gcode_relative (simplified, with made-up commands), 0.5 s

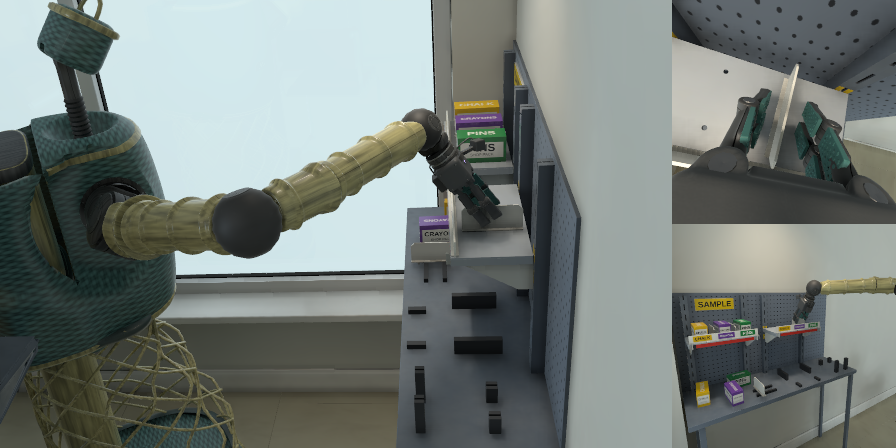R 789 -556 1114, 50 -30 -81, -50 -87 1, 44. Base. Camera -29 -1779 1898, 32 82 -48, 91 -40 -9

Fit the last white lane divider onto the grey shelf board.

G91 G1 X-36.9 Y55.3 Z36.1
